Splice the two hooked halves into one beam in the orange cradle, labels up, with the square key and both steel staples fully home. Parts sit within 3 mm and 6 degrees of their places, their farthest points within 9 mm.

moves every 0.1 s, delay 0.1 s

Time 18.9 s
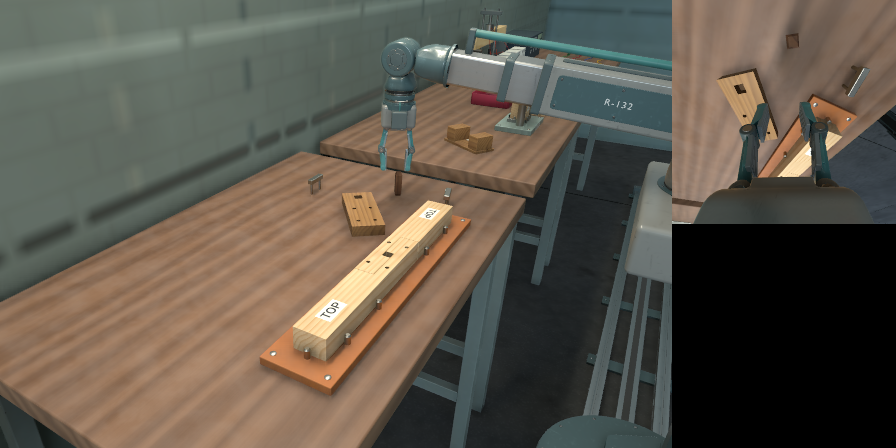C527 R535603525500600499600500495040e557549512

R510510545501494500500
R507512530501496500500
R504510516
hold
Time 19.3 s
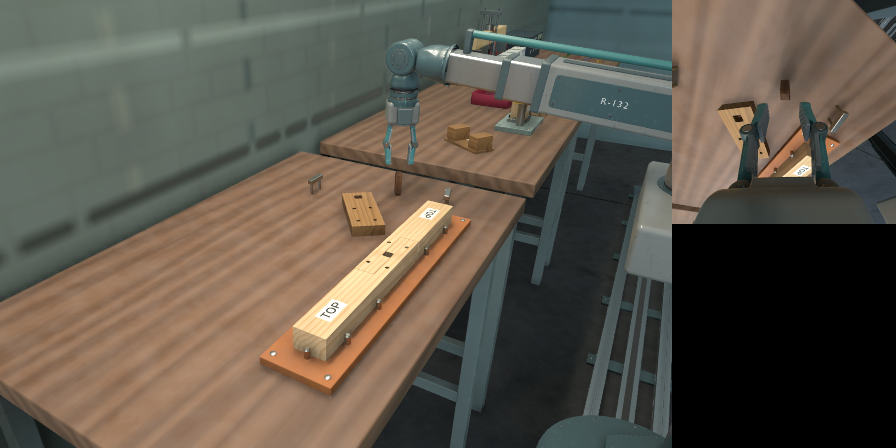C527 R539606540500600500600500502040e560551527

R500502502
hold
hold
hold
R500510500500500500493
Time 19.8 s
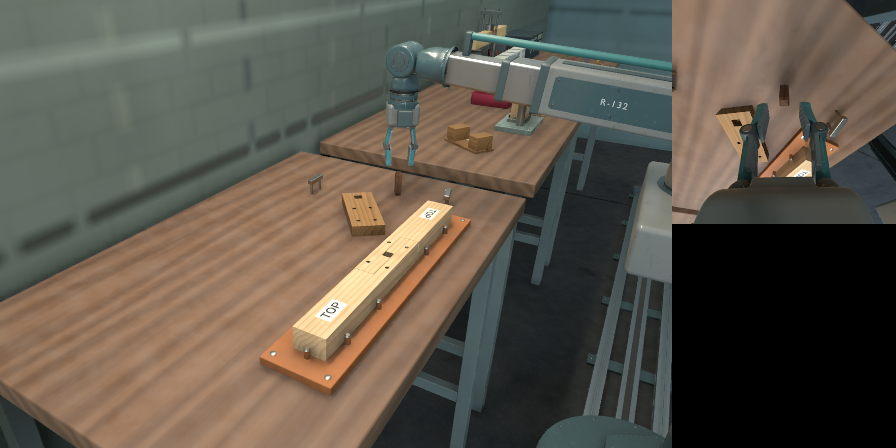C527 R539607541500600500600500502040e560552528

R500520500
R500525500
R500523500
R500515500
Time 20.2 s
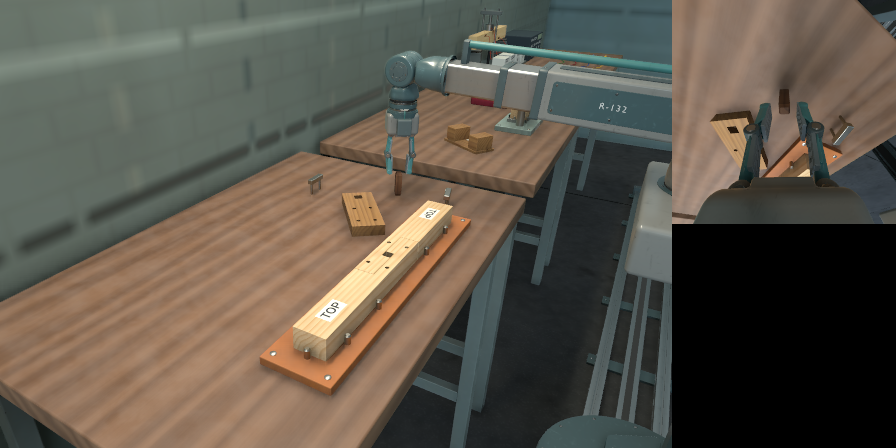C527 R539613541500600500600500502033e560556528

hold
hold
R500500500500500500467
hold
hold
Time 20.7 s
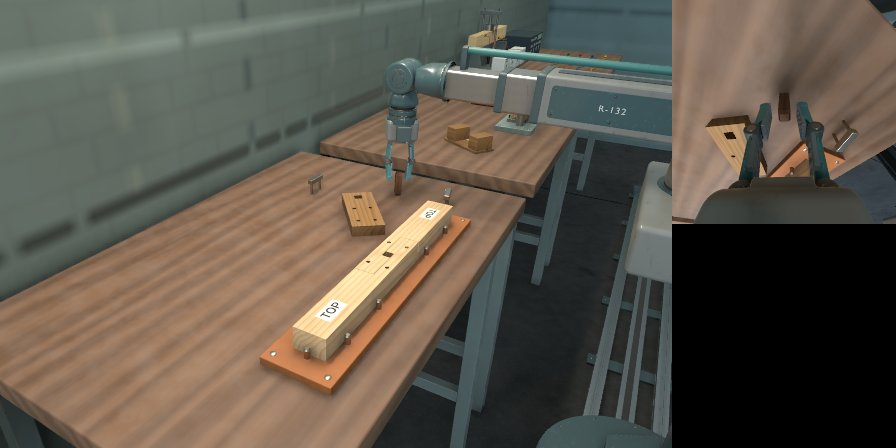C527 R539616541500600500600500502033e560559528

hold
hold
hold
hold
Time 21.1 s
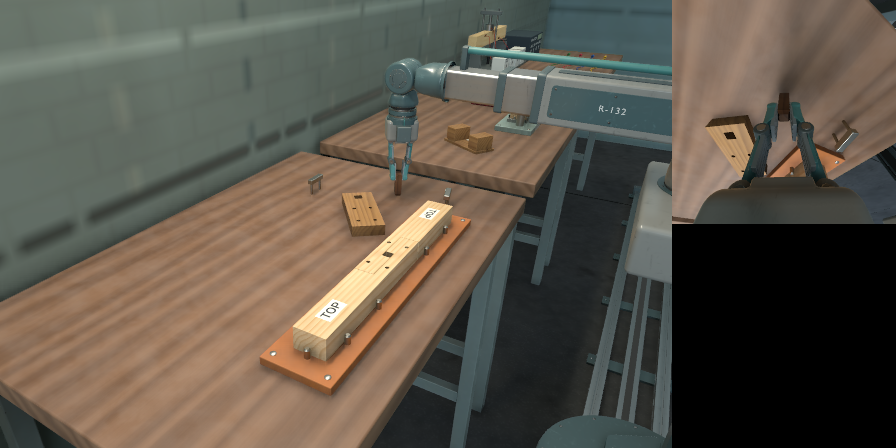C527 R539616541500600500600500502014e560559528

hold
R500498500
R500490500
R500481497500499500500
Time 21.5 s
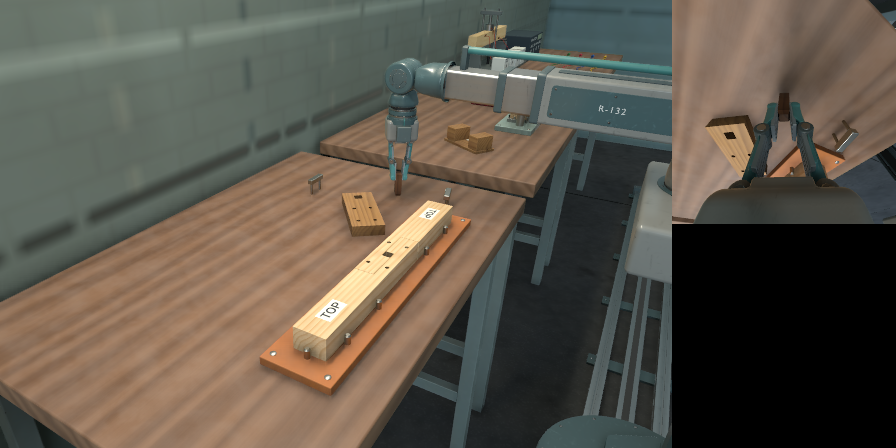C527 R539616541500600500600500502014e560559528

R498476484500495500500
R496476467500490500500
R494480451500486500500
R492485442500483500500
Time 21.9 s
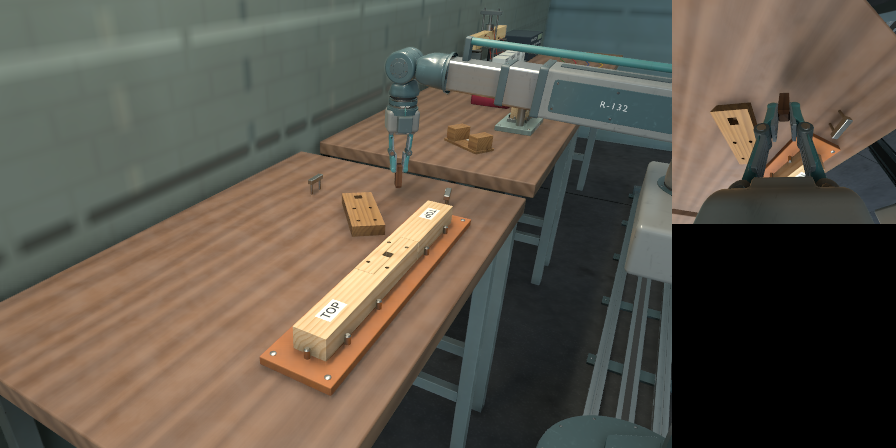C527 R538609536500600500600500507014e560553524

R492488438500481500500
R492490436499481500500
R492491436499481500500
R491491436499481500500
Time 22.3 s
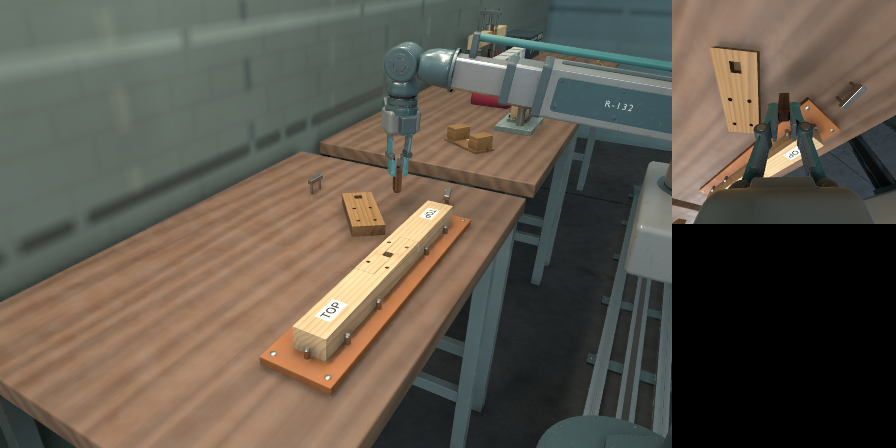C527 R535604516500600501596500528014e558550506

R491490436499480500500
R491490436500480500500
R492490436500480500500
R492490437499481500500
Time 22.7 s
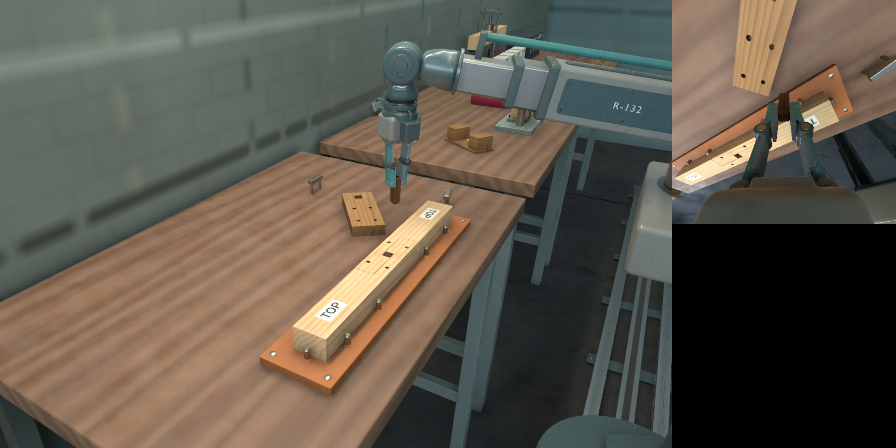C527 R531601494500600500587500550014e556547488

R492490437499481500500
R491490437499481500500
R491491436499481500500
R492492436499481500500
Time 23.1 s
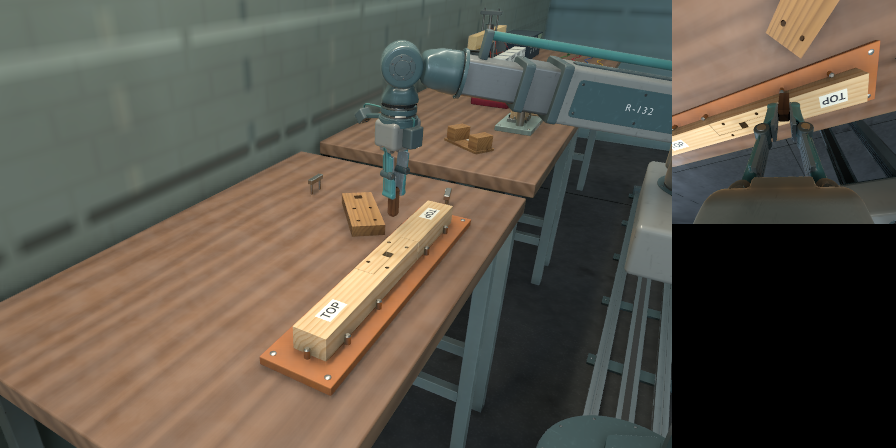C527 R528597472500600500573500568014e553544470

R492496440500482500500
R493501446500483500500
R495509462499488500500
R497515478499493500500
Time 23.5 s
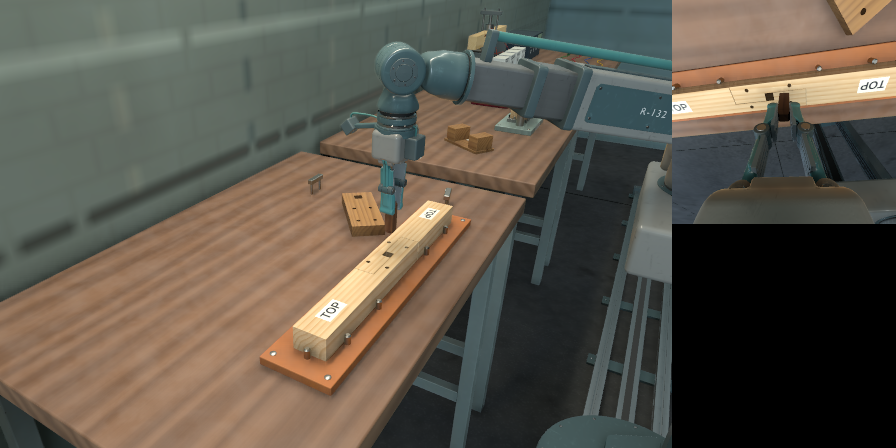C527 R525595451500600501557499582014e549542453

R499513491
R500508497
hold
hold
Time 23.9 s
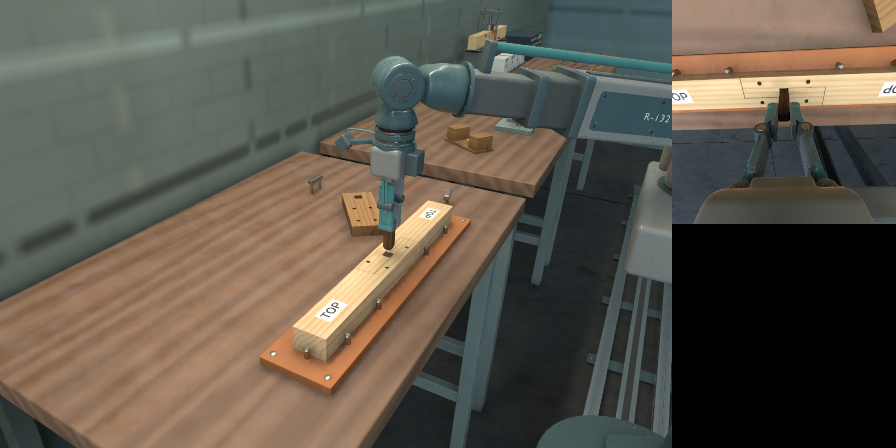C527 R524599446500600500552500586014e549546449

hold
R500503500
R499507500
R499510500
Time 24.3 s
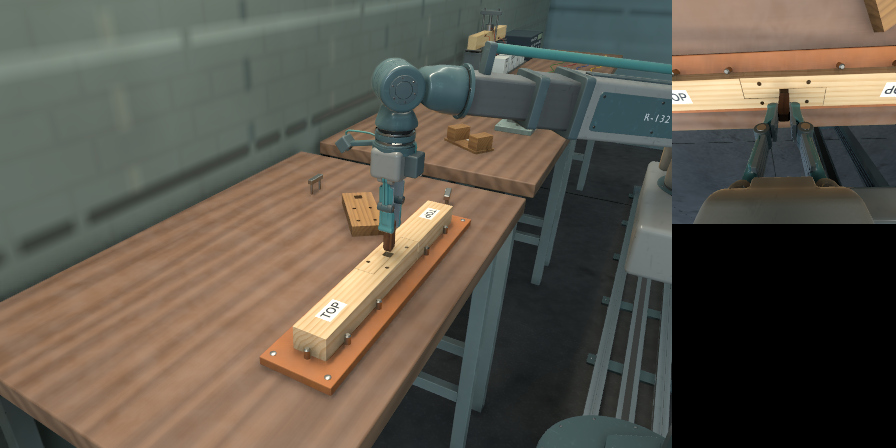C527 R524600446500600500552500586014e549546449

R500511500
R500513500
R500516500
R500520500
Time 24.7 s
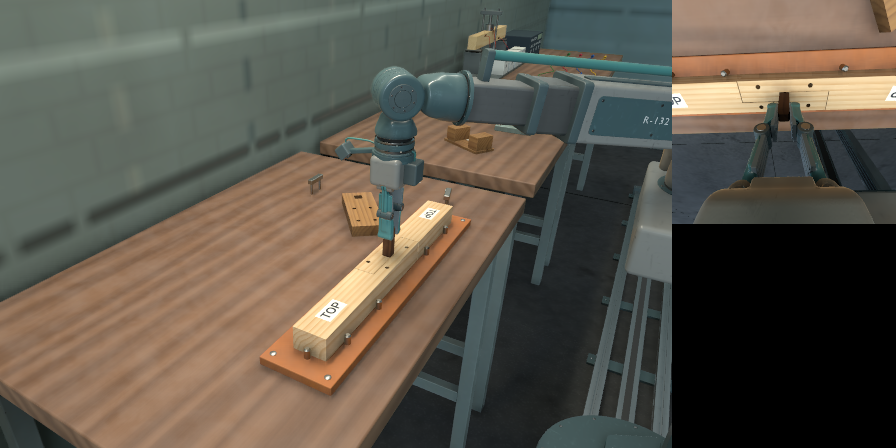C527 R524604446500600500552500586014e549549449

R500524500
R500525500
R500524500
R500521500
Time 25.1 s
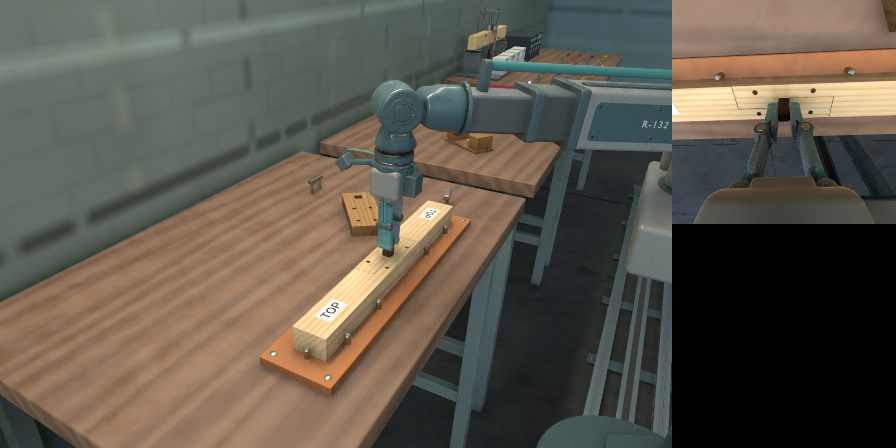C527 R524609446499600500552500586014e549553449

R500519500
R500517500
R500515500
hold
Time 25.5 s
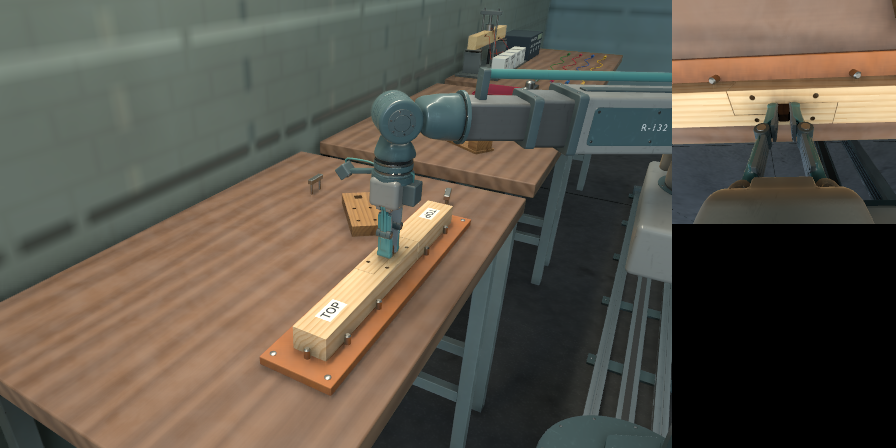C527 R524612446499600500552500586014e549556449

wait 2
R500508500
R500502500
R500500500
R500500500500500499514
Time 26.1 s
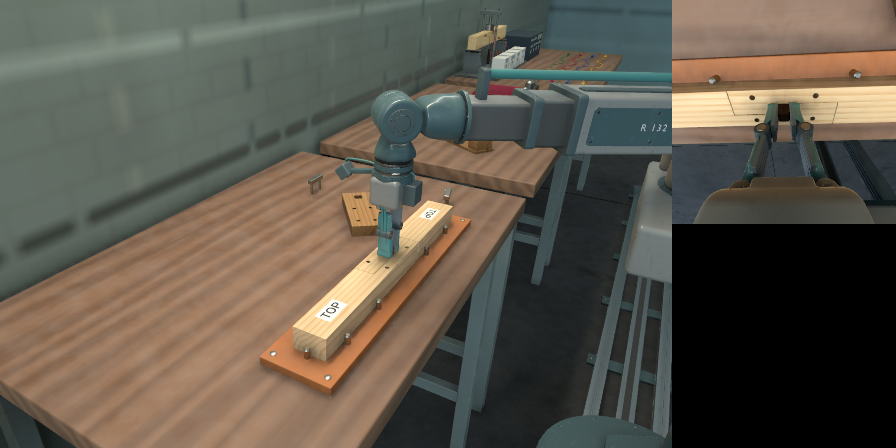C527 R524612446499600500552501586014e549556449

hold
hold
hold
hold
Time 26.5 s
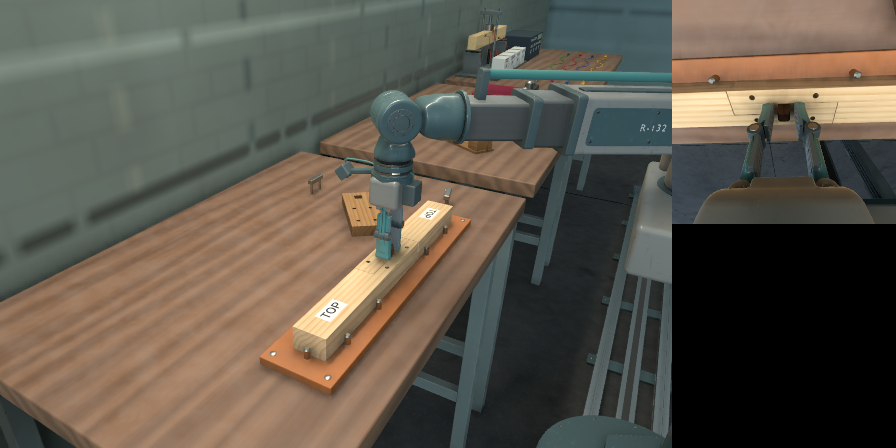C527 R524612446500600500552500586028e549556449

hold
R500498500
R500489500
R499479501500500500516
R497467506
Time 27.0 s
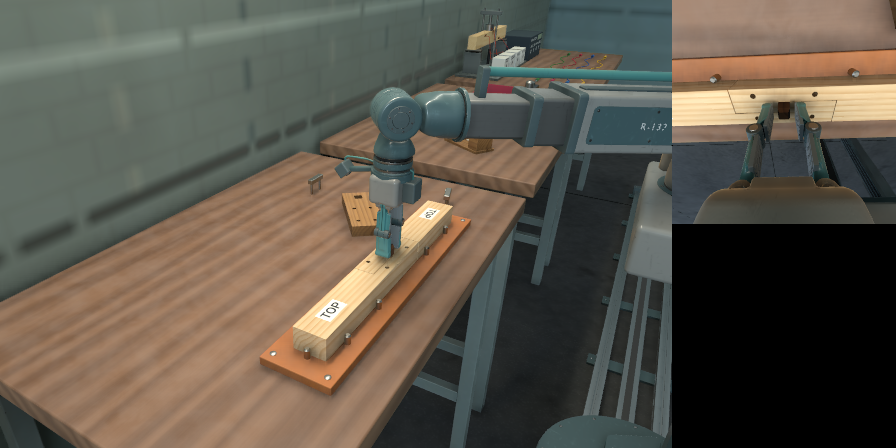C527 R524610446500600500552500586028e549555449

R494463515500500500531
R489471531
R483485546500500500532
R479497557
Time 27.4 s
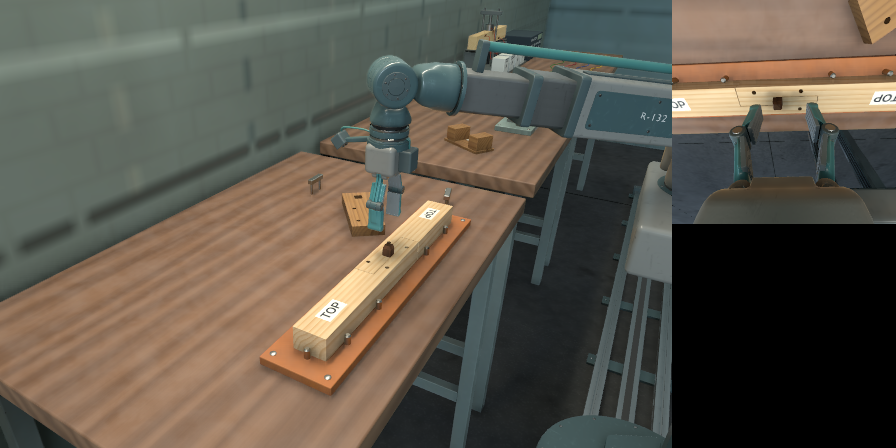C527 R522599452500600500552500586063e547546453

R477504561
R477506561
R477507561
R476507562
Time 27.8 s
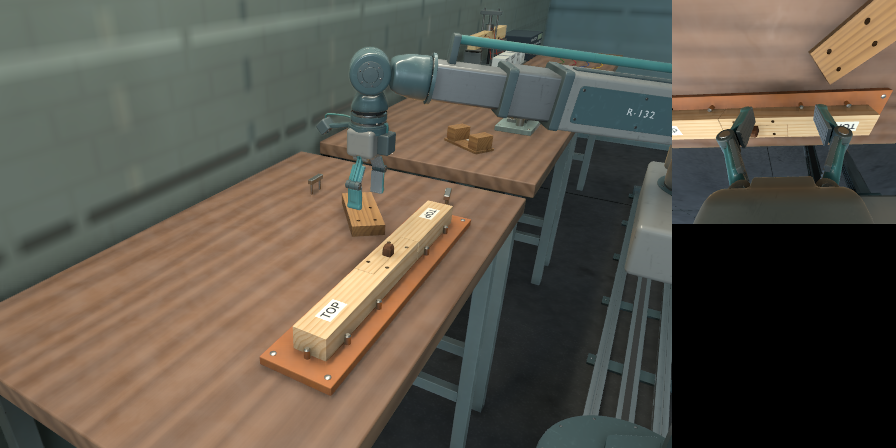C527 R514600473500600499552501586075e540546470

R476507562
R477507562
R477507561
R477507561
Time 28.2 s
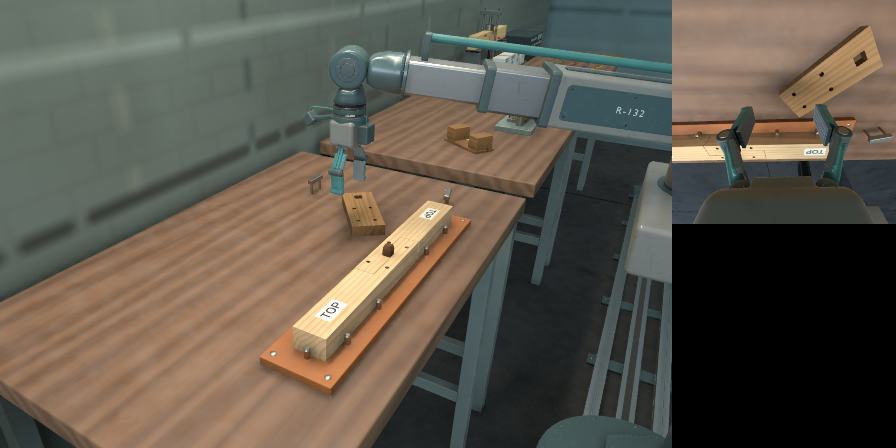C527 R507602494500600499552501586075e532548488

R477507561
R477507561
R477507561
R477507561
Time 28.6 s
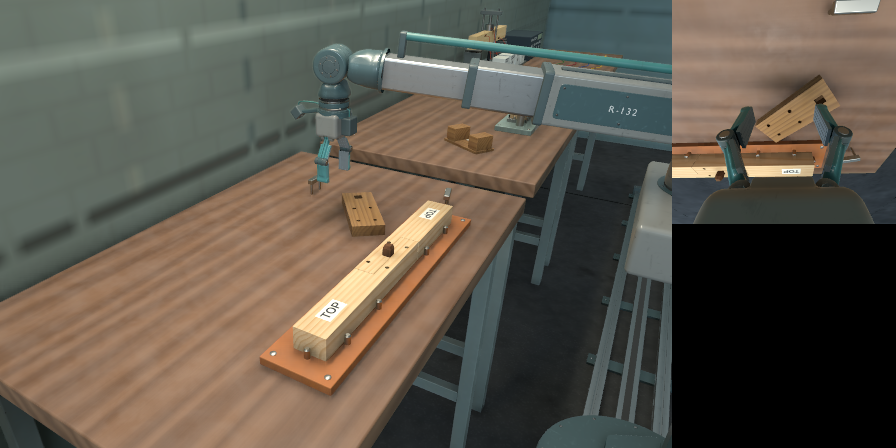C527 R499605515500600499552501586075e524550506

R477507561
R478509558
R480511552
R485514539
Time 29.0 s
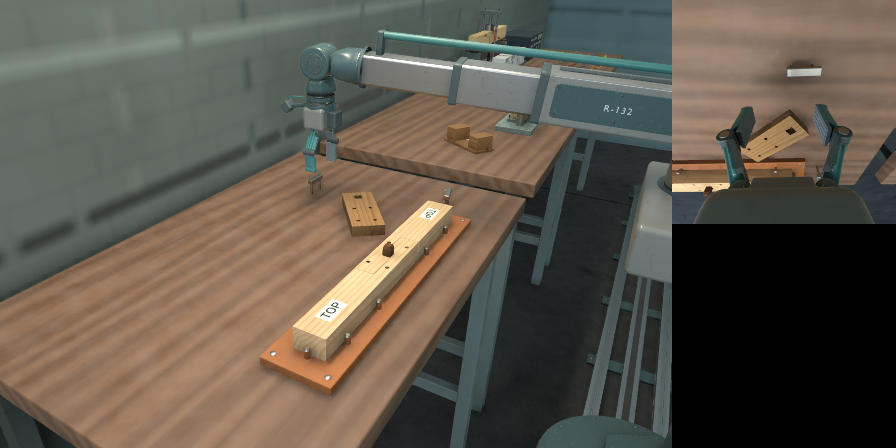C527 R492608536500600499552501586075e516552525

R490515525
R496511513
hold
hold
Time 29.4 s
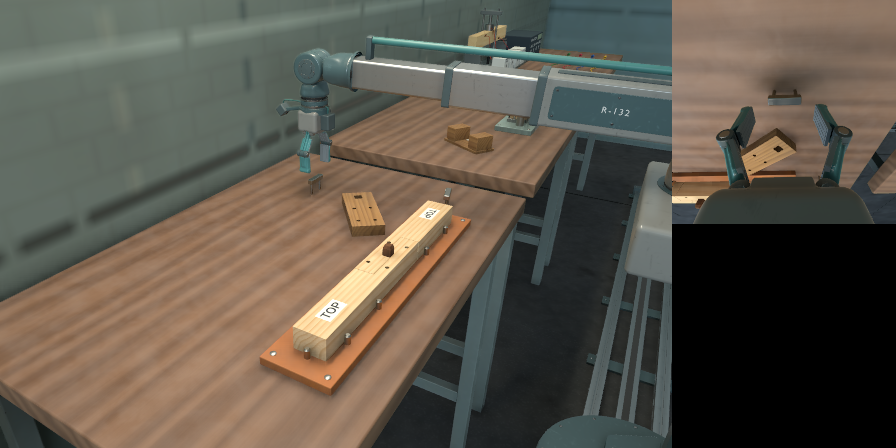C527 R489612545500600499552500586075e512556535

hold
R500509500501500500493
R499517500
R499521500
R500518500
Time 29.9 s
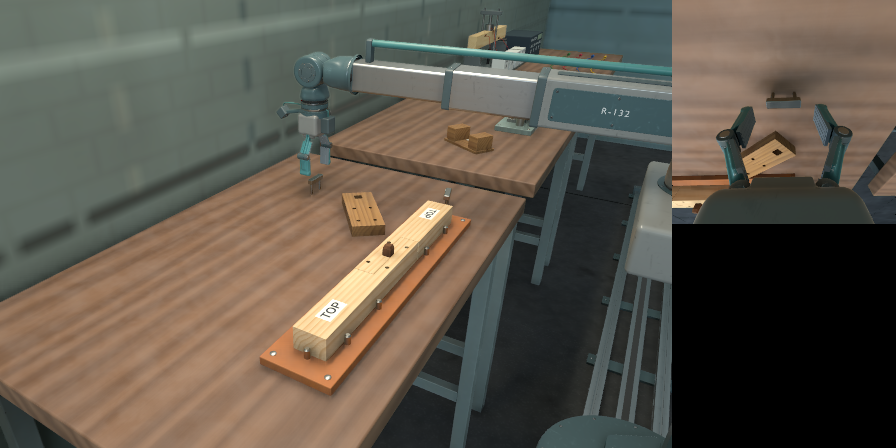C527 R489614545500600500552500586073e512558535

R500512500
R500506500500500500460
R500503500500500500460
R500501500500500500460
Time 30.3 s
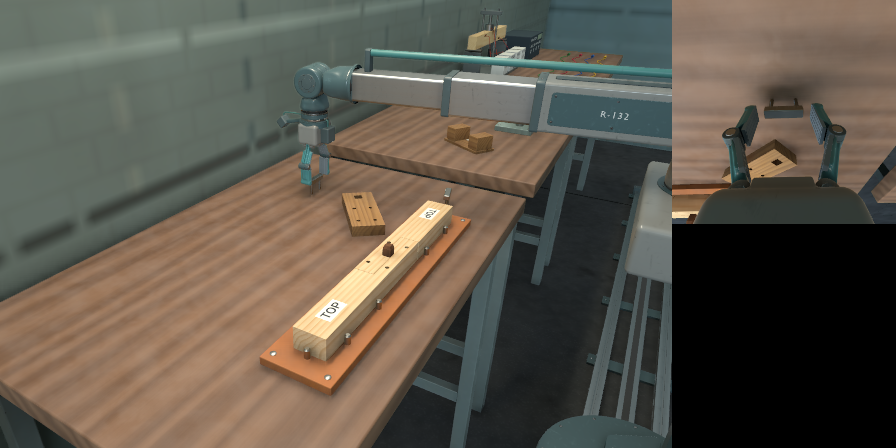C527 R489619545500600500552500586063e511562534

R500500500500500500460
R500500500500500500490
R500500500500500500490
R500499499500500500490
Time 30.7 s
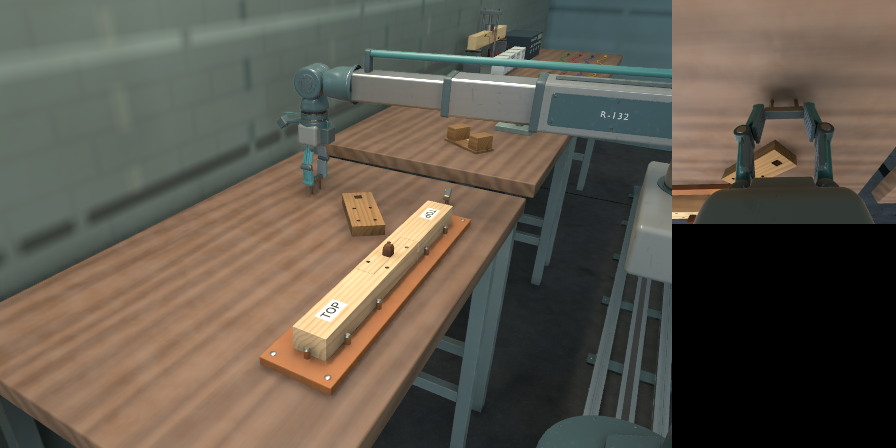C527 R489620545500600500552500586049e511562534

R500490499
R502480496500499500500
R508475484500492500500
R516476468500484500500
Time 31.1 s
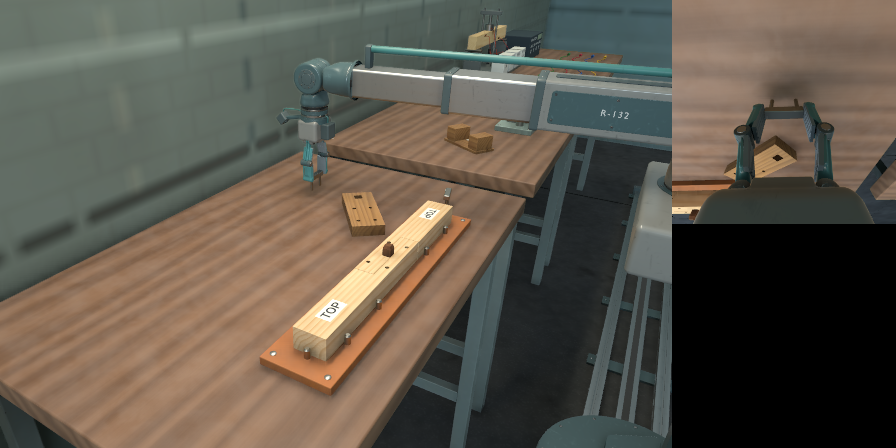C527 R489616544500600500551500586049e512560534

R522480454500477500500
R526485446500473500500
R527488443499471500500
R528490442499471500500
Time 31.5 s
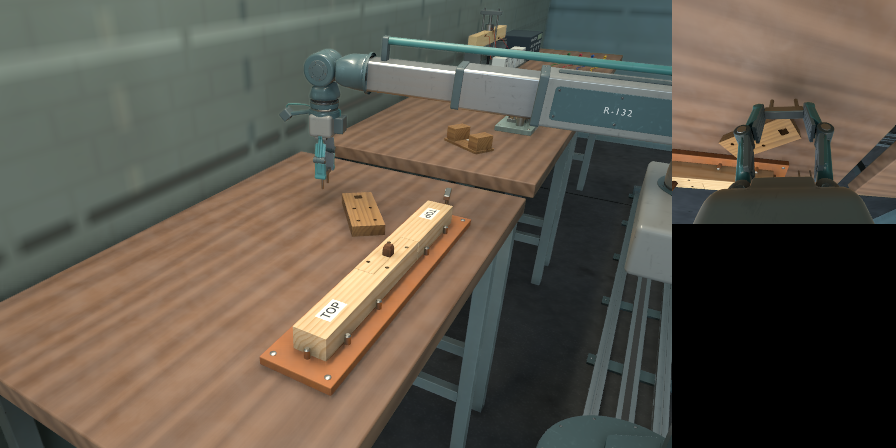C527 R496609529500600501526499596049e518554522

R528491441499471500500
R528492441500471500500
R528491442500470500500
R527491442500470500500
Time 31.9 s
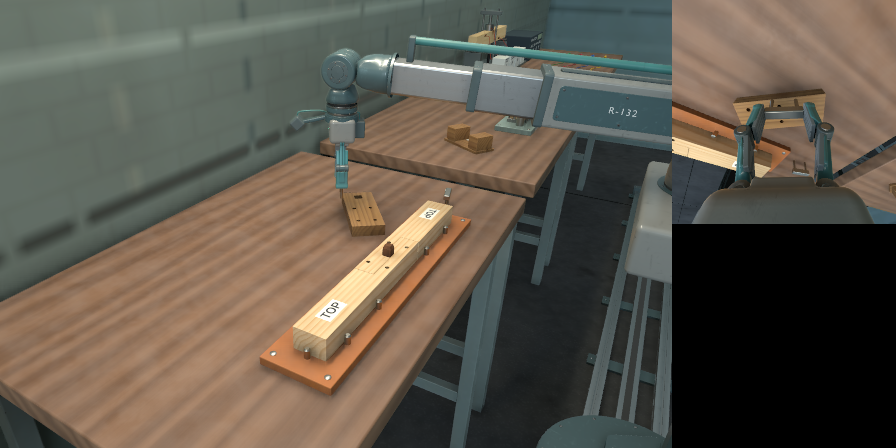C527 R505606508500600500492500600049e528551504

R527491442500471500500
R528491441500471499500
R528491441499471499500
R528491441499471499500
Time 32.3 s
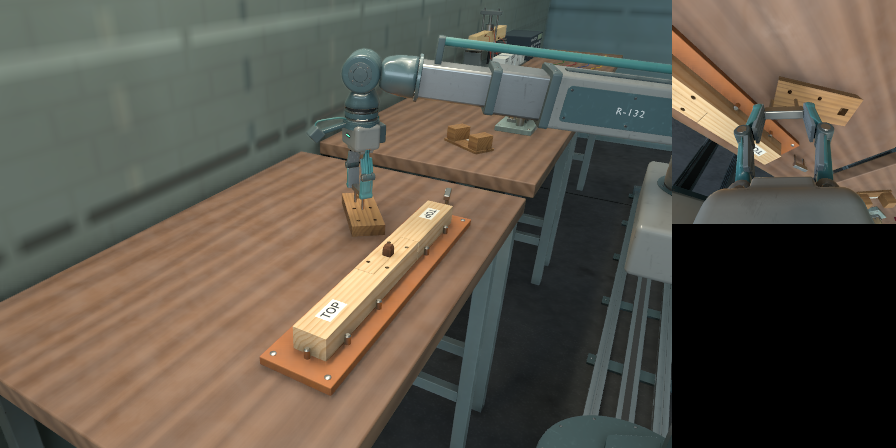C527 R514603488500600501458499591049e538549486

R528491442499471500500
R528492442500471500500
R527494445500472500500
R524497450499474500500
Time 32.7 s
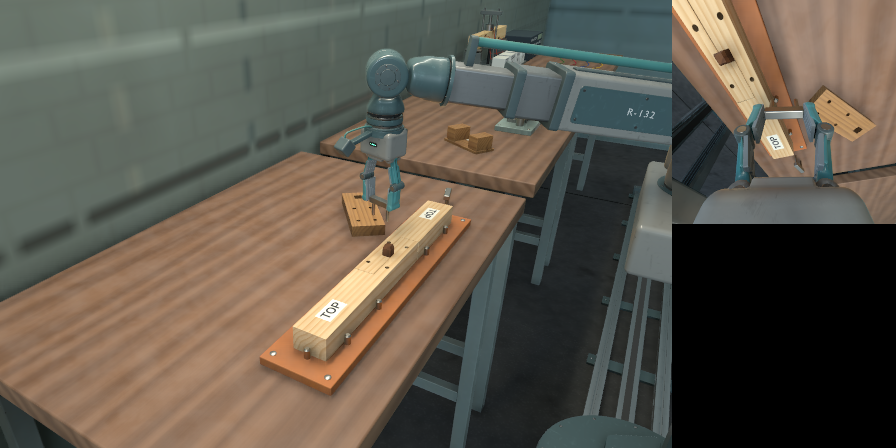C527 R523600468500600501429499571049e547547469

R518503462499481500500
R512508475499487500500
R506508487
hold
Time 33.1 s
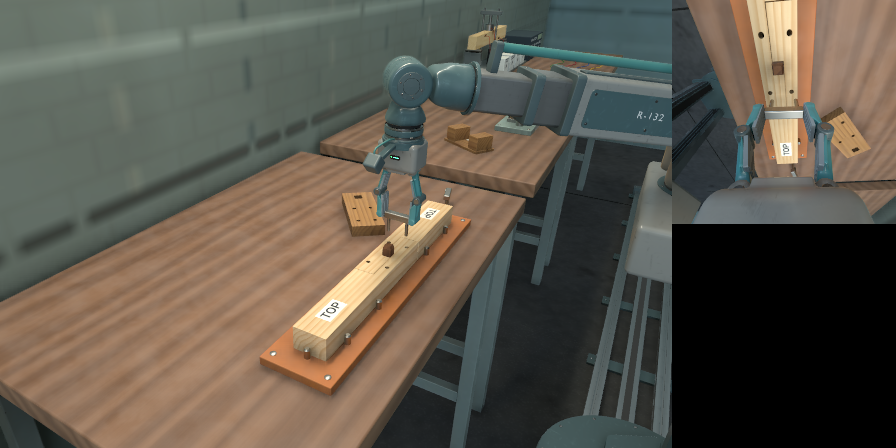C527 R529601455500600500416500554049e554547457

hold
hold
R500505500500499500500
R500509500
R500511500
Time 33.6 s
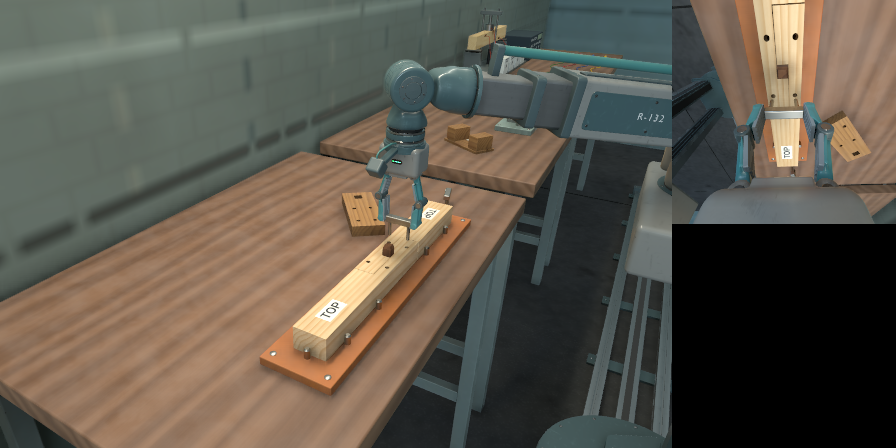C527 R529602454500600500415500552049e554548456

R499510500
R499510500
R500511500
R500512500
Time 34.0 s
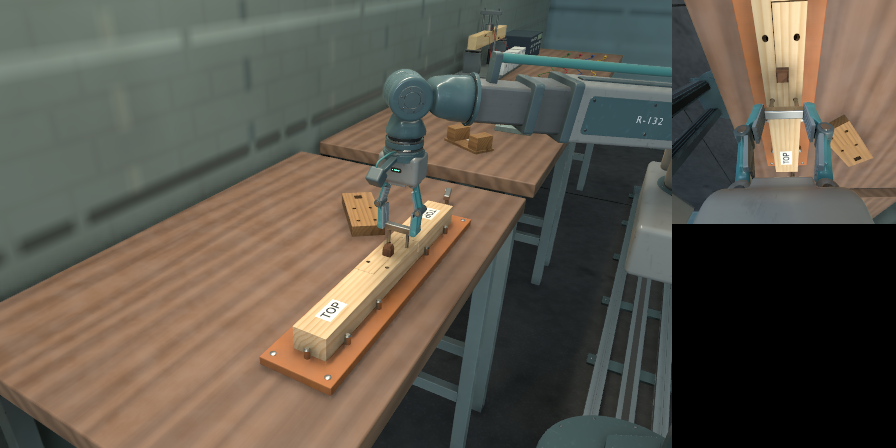C527 R529606454500600500414500552049e554551456

R500516500
R500520500
R500522500
R500523500
